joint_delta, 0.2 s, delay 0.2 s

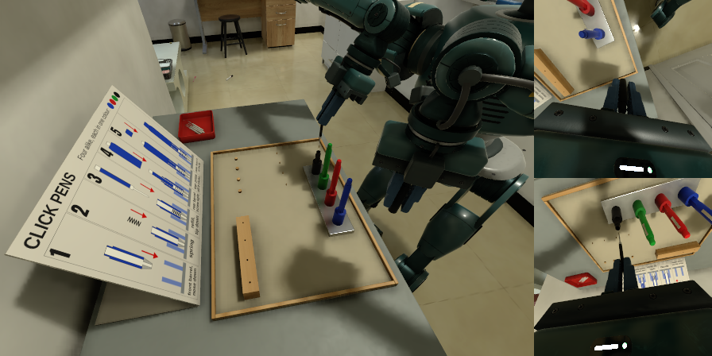R joints 124 40 -101 131 -88 91 -70, 378 -148 192, 42 -16 -89, 37 93 0, 5. L joints 109 31 -90 97 107 -98 100, 446 106 199, 1 0 -100, -54 84 0, 15. Torso joints 256. Base. Camera 737 210 503, -34 -61 -72, -85 52 -3

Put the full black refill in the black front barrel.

R460493451531427466545495 L500500500500500500500494 B500500500
